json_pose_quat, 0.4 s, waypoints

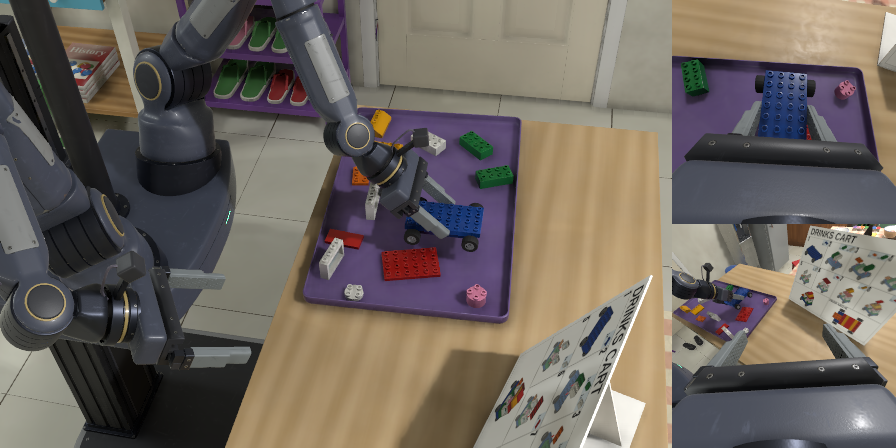R 360 -365 292, 73 49 -47, 54 -84 -4, 110. L 571 75 69, 70 0 -71, 0 -100 0, 63. Base. Camera 691 -958 1093, -21 68 -71, 97 22 -7
{"right": {"position": [0.360, -0.365, 0.292], "rotation": [0.160, -0.827, -0.232, -0.487], "gripper": 0.110}, "left": {"position": [0.571, 0.075, 0.069], "rotation": [0.001, 0.924, -0.002, 0.381], "gripper": 0.063}, "base": [0.000, 0.000, 0.000]}

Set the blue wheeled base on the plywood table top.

{"right": {"position": [0.423, -0.327, 0.226], "rotation": [0.236, -0.774, -0.403, -0.427]}, "left": {"position": [0.515, -0.067, 0.080], "rotation": [0.018, 0.924, -0.048, 0.380], "gripper": 0.053}}
